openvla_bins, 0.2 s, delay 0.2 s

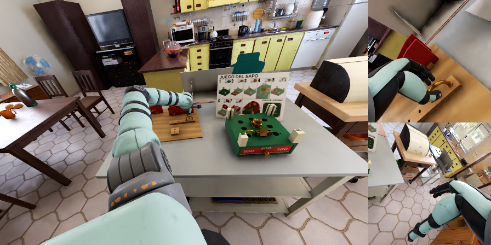R 401 14 -24, 12 77 63, 89 -36 27, 81, tips 13 -10 103, 18 89 104, 3 90 105. L 35 -49 862, 12 77 63, 5 63 -78, 22, tips 13 -22 104, 18 -57 105, 4 -56 105. Base. Head 64 36. Camera 576, -12 -77 -63

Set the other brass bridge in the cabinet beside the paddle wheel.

128 128 128 128 128 128 255 128 128 128 128 128 128 128 128 128 128 128 128 128 128 128 26 128 125 128 128 131 128 128 130 128 128 128 128 128 128
